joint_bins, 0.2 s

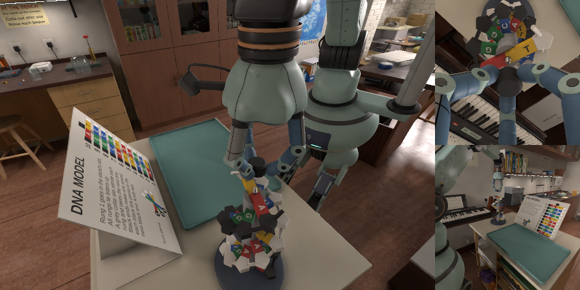R joints -15 32 59 -3 79 -168, 570 151 314, 1 0 -100, -100 -5 -1, 22, tips 0 -18 146, 17 10 146, -17 10 146. Torso joints 215. Base. Camera 754 290 520, -51 -62 -60, -75 66 -5

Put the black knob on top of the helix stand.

129 129 133 128 121 125 13 128 128 128 128 128 128 128 128 128 128 128 128 128
